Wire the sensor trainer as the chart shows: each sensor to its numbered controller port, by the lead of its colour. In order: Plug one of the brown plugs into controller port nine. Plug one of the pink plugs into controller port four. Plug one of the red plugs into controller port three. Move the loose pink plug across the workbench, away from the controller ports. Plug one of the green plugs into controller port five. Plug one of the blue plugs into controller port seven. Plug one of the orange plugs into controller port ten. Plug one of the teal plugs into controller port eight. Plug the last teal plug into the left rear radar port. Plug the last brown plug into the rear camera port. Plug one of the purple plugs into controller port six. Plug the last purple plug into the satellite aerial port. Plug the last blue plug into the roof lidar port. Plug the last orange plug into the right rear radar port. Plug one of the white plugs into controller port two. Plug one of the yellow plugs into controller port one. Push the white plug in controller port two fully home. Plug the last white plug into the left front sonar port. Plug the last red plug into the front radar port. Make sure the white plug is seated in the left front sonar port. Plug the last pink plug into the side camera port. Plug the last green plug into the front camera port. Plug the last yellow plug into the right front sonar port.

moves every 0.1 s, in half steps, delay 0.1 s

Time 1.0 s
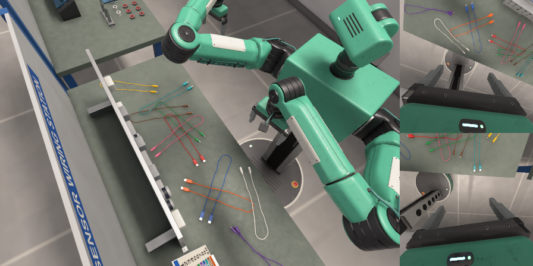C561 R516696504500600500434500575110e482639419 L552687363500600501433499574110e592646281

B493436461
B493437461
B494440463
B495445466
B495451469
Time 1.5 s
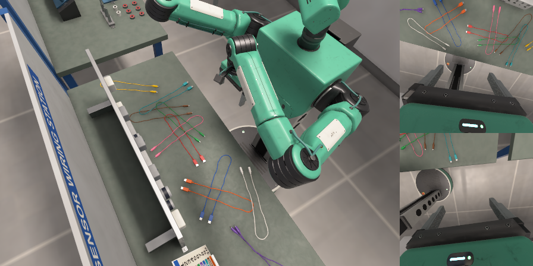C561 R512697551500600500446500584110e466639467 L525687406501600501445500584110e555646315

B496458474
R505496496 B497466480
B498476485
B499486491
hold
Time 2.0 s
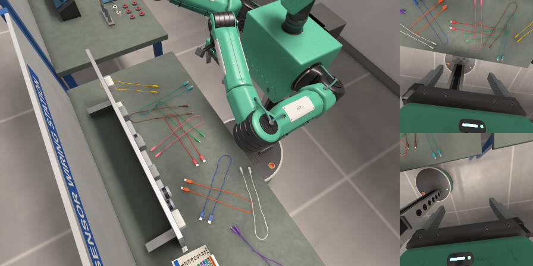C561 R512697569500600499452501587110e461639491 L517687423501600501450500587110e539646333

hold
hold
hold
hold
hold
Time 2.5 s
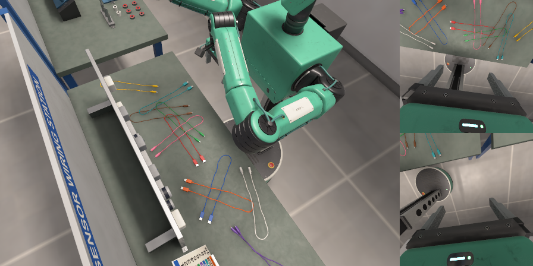C561 R512696568500600500452500587110e460640492 L517687423500600501450500587110e539646333

R508496497
R515492495501504496500
R522490497503506491500
R530488501504508486500
R538486500504512482500e492524496
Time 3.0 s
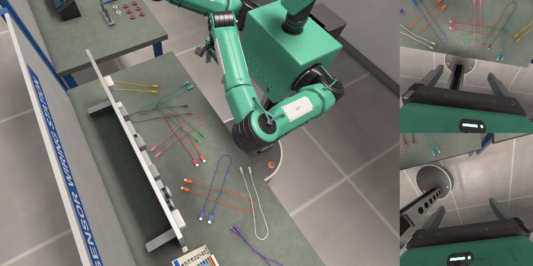C561 R516695568507600501455502589110e459642492 L517687422500600501450499587110e539646333

R548480499505516477500e491526497
R556472496506520475500e487534500
R563464492509522470500e487542500
R568458488509524465500e485548499
R571448485513528462500e485550501 L503498497
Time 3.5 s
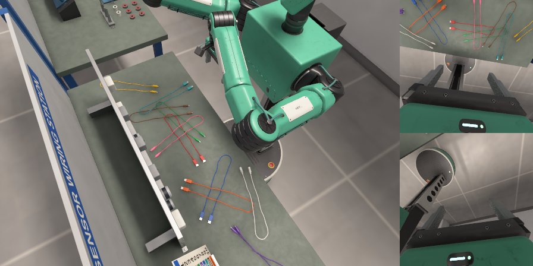C561 R531687566533594504474505596110e456651493 L517687423500600501450499587110e539646333

R571438478516530459500e486560503
R572428470519534456500e487566504
R571416461520536451500e486570509
R566404451523538448500e489574510
R557396437527540447500e491578511
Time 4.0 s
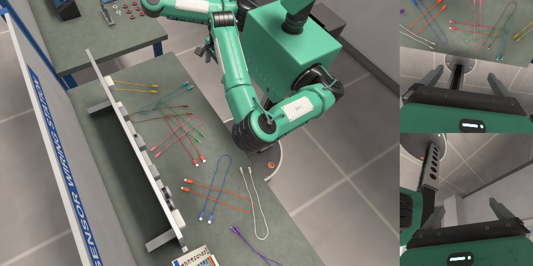C561 R549666557570571502506491599110e453667496 L517687422500600501450499587110e539646333

R547388421530542444500e493584517
R540382404531542441500e497588524
R532382382529540442500e503586535
R522388358525540443500e506588544
R508396335521542442500
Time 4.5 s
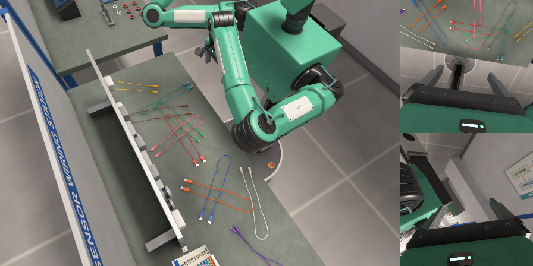C561 R558635528595528484528455585110e453688504 L517687422500600501450499587110e539646333

R487396323512544441500e520582580
R461394338500546443500e525566601
R437394369489546449500e530542614
R420398400484544453500e537520618
R411414424488540458500e544512618
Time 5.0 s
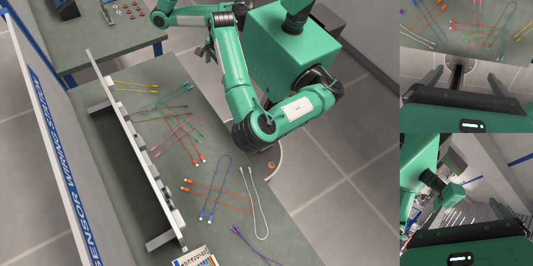C561 R542604487581477446532441574110e460700530 L517687423500600501450499587110e539646333

R422440448502526461500e551506620
R446466476518502460500e555504614
R468482500530484456500e557502601
R478486510532478458500e558492590
R480486509530478458500e560484585
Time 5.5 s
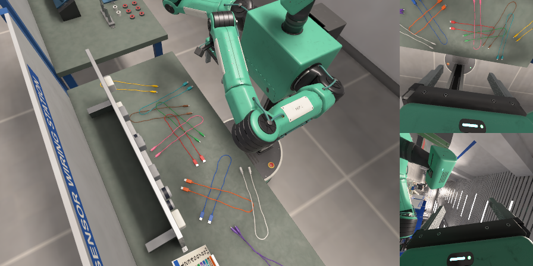C561 R530598484572461442506420560110e474699558 L517687422500600501450499587110e539646333

R479490505529480461500e563480580
R483496499527484466500e562476572
R489500493523490473500e562466566
R493502485521492480500e554458556
R496500480521490480500e546450544
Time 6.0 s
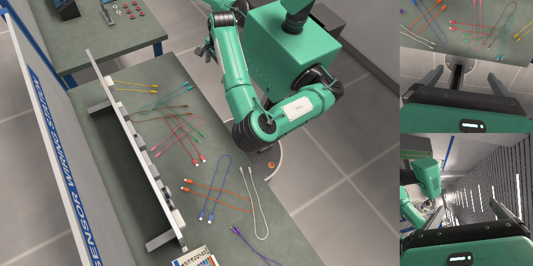C561 R524597483566454441471411536110e491690578 L517687423500600501450499587110e539646333

R496498476520488478500e542444537
R497498472520488478500e539436529
R497496467518488479500
R498496463518488479500e528428516
R497496459518488479500e519428506
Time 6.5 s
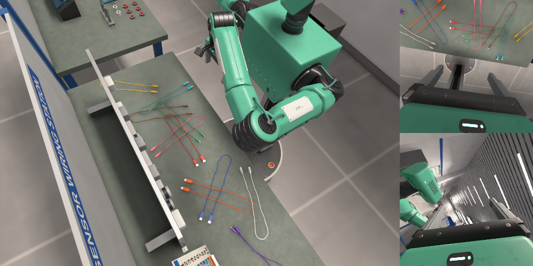C561 R522596475564452440451414517110e501672585 L517687422500600501450499587110e539646333

R495498453518488477500e510430499
R492498450518488477500e503430491
R494498449518488477500e499432485
R494500449515488476500e496436482
R493502448513488477500e489438474
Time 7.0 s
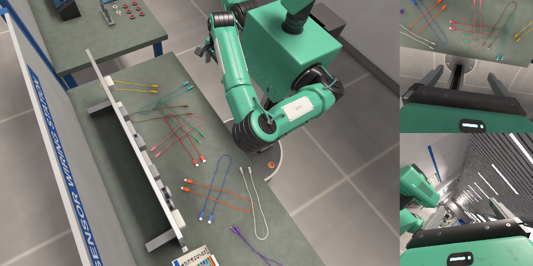C561 R519597460559447439431428495110e502653582 L517687422500600501450499587110e539646333

R491504448514488478500e485440469
R491506448514488478500e483446468
R491508448514490478500e480454465
R494510449512492479500e477460463
R495510453510492480500e477462463
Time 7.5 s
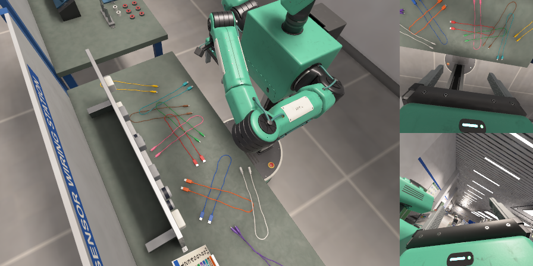C561 R516599446554443438419445480110e497639573 L517687422500600501450499587110e539646333

R494512456510492480500e477468463
R494512458509492482500e477472463
R497512461508494485500e478476465
R496512463508494485500e478480467
R498512469508494485500e482484470
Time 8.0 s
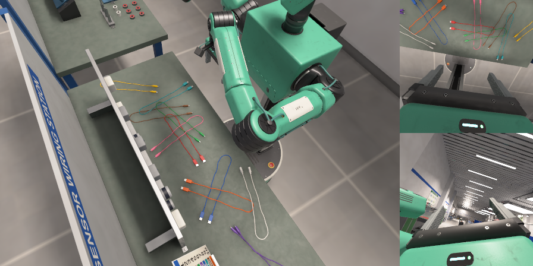C561 R513603436548439437413462470110e491632564 L517687422500600501450499587110e539646333

R499510473506496487500e483488474
R501508477505496490500e484490478
R502508480504498492500e487492479
R501506485503498495500e490494484
R503502489503498497500e492496488
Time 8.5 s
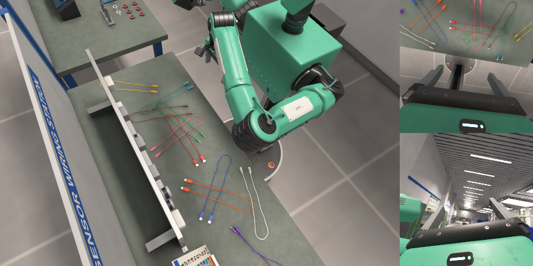C561 R512605431545438436411470466110e488629558 L517687422500600501450499587110e539646333

Re496498493
R504500499
R504500499500500500500
hold
hold
hold
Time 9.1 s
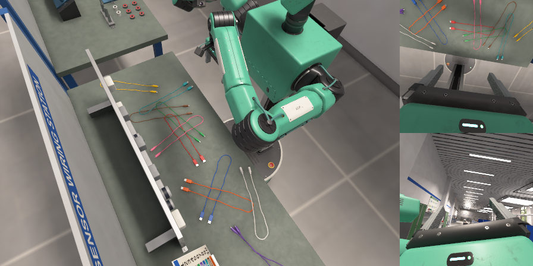C561 R512605430545438436411471466110e487629558 L517687422500600501450499587110e539646333

hold
R508498499
hold
R508498497
R506498498
hold
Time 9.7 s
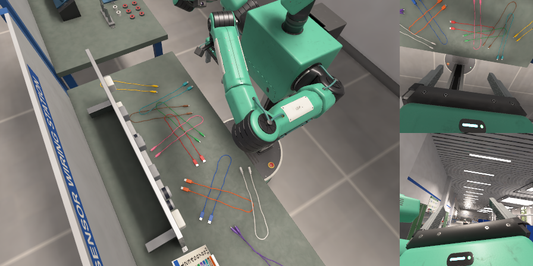C561 R513605430545438436411471466110e487629557 L517687422500600501450499587110e539646333

hold
R502498499
R495500497501504497500
R484502497503510497500
R472504497505514496500
R458508499508518493500e513508519
R445512499511522490500e518508523
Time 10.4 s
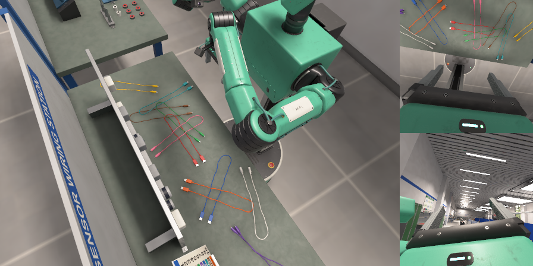C561 R507606429538439431407474472110e489631561 L517687422500600501450499587110e539646333

R435516503513526487500e518516528
R424524506514528485500e516522530
R413532512515530482500e518526534
R405540517518532479500e521530537
R403550524521532474500e523536539
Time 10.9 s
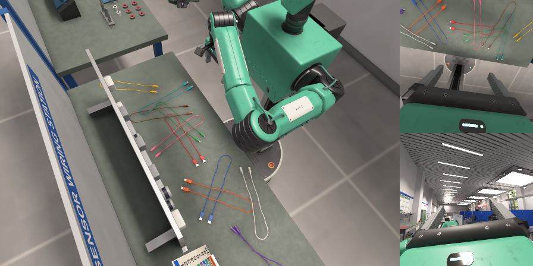C561 R485613432510445417401490495110e495637570 L517687422500600501450499587110e539646333

R403564530521530470500e522544539
R406578534523526467500e519550538
R411592536525522462500
R423604534526518458500
R442616530525510456500e511564528
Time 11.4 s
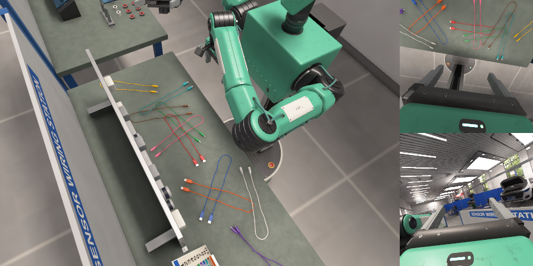C561 R458635441474468409404520521110e500652581 L517687422500600501450499587110e539646333

R463626523526502458500e505574521
R480634515530498469500e503566516
R488640508537496490500e497560509
R496644506540490506500e494556502
R509648501540484514500e491556499 Le498504501
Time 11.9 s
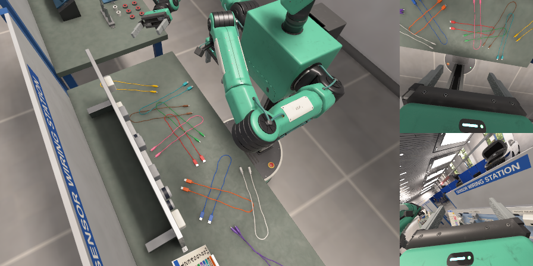C561 R449676446470505405411533530110e501671585 L517687422500600501450499587110e539646333

R525650498539478516500
R532646496537472517500e484562491
R534636487532464521500e475572481
R534630476527458523500e463580466
R543630465525452525500e456582456
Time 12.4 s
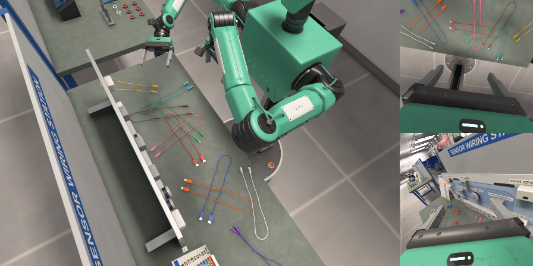C561 R456715443495531405401509508110e495689581 L517687423500600501450499587110e539646333

R554626459523448526500e453576446
R564618458522444527500e449568437
R571612461520438527500e446554432
R573606467517436526500e444540426
R571598474517434526500e444530422
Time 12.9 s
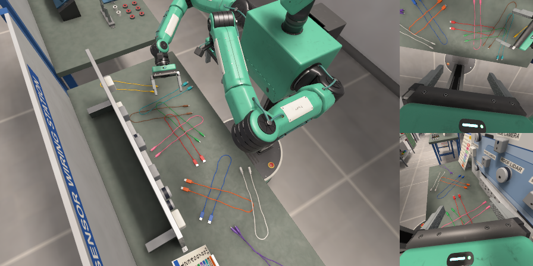C561 R473748433534551421412487454110e481706564 L517687422500600501450499587110e539646333

R569590485515434527500e446518421
R564582496515434525500e450514420
R552576506514434523500e452506421
R542566513513436521500e454496420
R532558521515440518500e458486425
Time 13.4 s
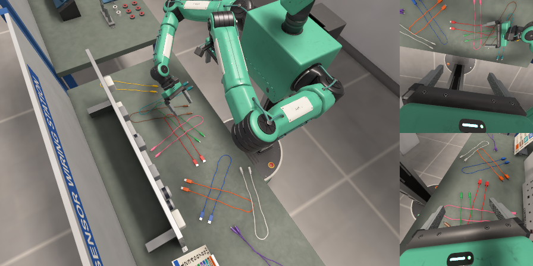C561 R487769432558568456455481413110e468708543 L517687422500600501450499587110e539646333

R521550525514442516500e464486430
R510540528513446515500e470484434
R502532531513452513500e474482441
R497526528512458511500e478480446
R494520527511464509500e482482451
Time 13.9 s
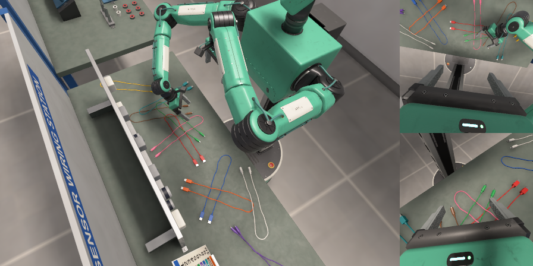C561 R490781439561579496506490401110e460704527 L517687422500600501450499587110e539646333

R491514524511470507500e484480459
R491510522510476505500e489486466
R492506515508482504500e491488473
R493502511505488503500
R497500505503492503500
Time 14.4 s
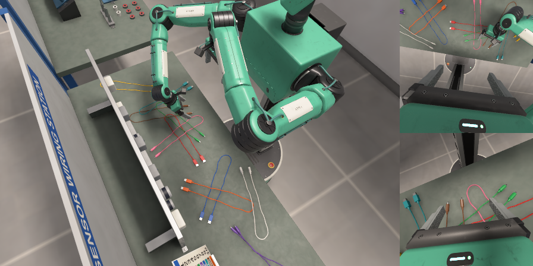C561 R487785445555582516530499405110e457700519 L517687422500600501450499587110e539646333

hold
hold
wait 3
R500498500
hold
hold
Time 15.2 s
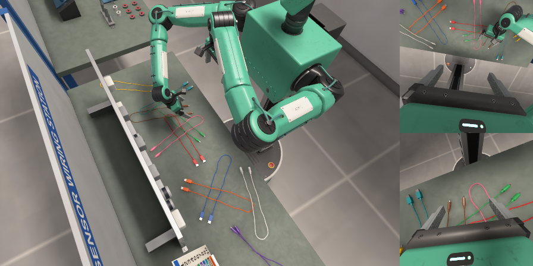C561 R486785446554582518532500405110e457699519 L517687422500600501450499587110e539646333

R504498501500500500494
hold
R502498499500500500483
R502500499
R504500499500500500476
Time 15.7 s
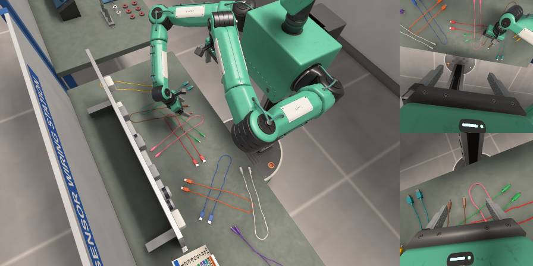C561 R486785446554582518532500405087e457700519 L517687422500600501450499587110e539646333

R504500499
R504502499500500500474
R504504501
R505506503500500500485
R507510502
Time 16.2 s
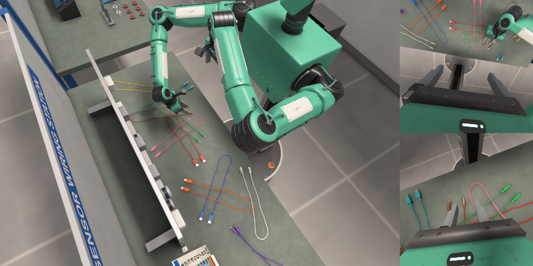C561 R487786446555582518532500405030e457700519 L517687422500600501450499587110e539646333

R509514501500500500497
R509514501
R507514502
R506510500
hold
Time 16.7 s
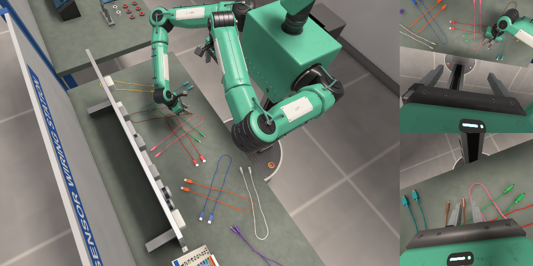C561 R488790446555582518532500405024e457703518 L517687422500600501450499587110e539646333

hold
hold
hold
R504508505501502502500
R506522511501506502500
R510536516500508500500
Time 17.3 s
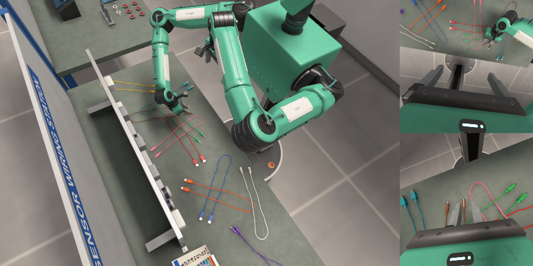C561 R489793447554582517530500405024e458704519 L517687422500600501450499587110e539646333

R510546518500510500500e507518508
R511546513500510500500
R509538509500506500500
R508526506
R507516502
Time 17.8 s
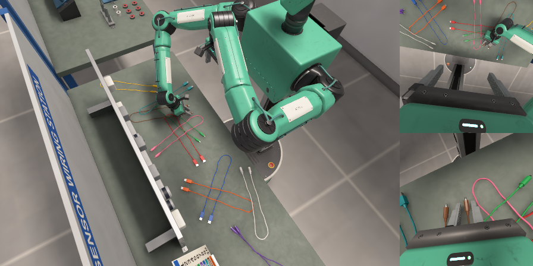C561 R491804451556582514524500403024e460709521 L517687422500600501450499587110e539646333

R504508501
hold
R504502499500500500476
hold
hold
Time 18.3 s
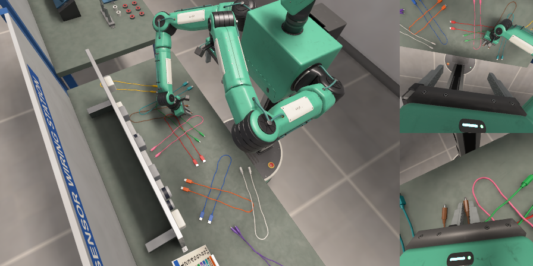C561 R491805451556582514524500403011e460709521 L517687423500600501450499587110e539646333

R504502501
hold
hold
hold
hold
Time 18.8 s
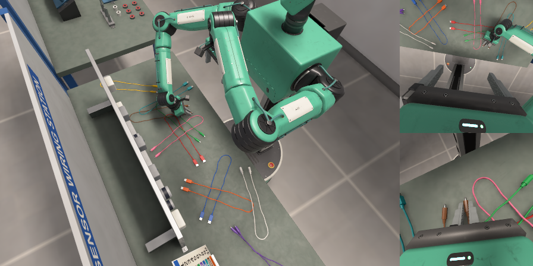C561 R491805451556582514524500403011e460709521 L517687422500600501450499587110e539646333

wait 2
R502494499
R497484499500502500500
R492468496500506500500
R485460492500512500500
R474460485500526500500e498478520
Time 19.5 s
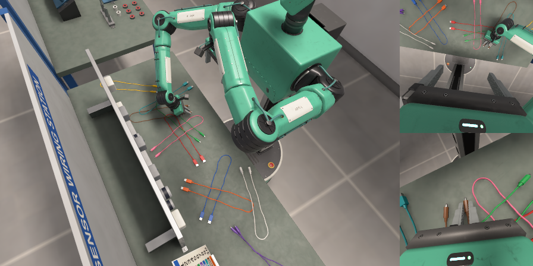C561 R489799450557582511519500402011e460707523 L517687422500600501450499587110e539646333

R465466478500542500500e501478529
R457476472500556500500e507490534
R452486470500566500500e511494539
R451490468500572500500e511494539
R451490468500572500500
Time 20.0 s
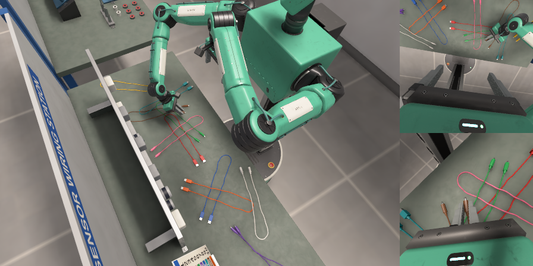C561 R476794443554582480465500406011e461703533 L517687423500600501450499587110e539646333

R449488468501572502500
R451488468501572502500
R451490466498572501500e506492519
R449490467498572501500e501486510
R451490468501572502500e497480503
